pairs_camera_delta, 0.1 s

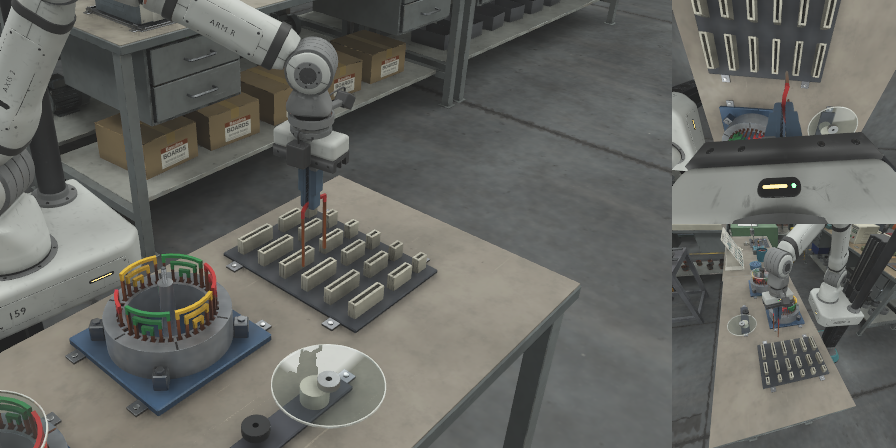R -41 -39 1204, -3 85 53, 85 30 -43, 4. Camera 1675, 3 -84 -54

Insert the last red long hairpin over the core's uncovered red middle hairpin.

position x=-47 y=-2 z=-26 rotation rx=+0.2 ry=-7.6 rz=-4.0 grip=-4
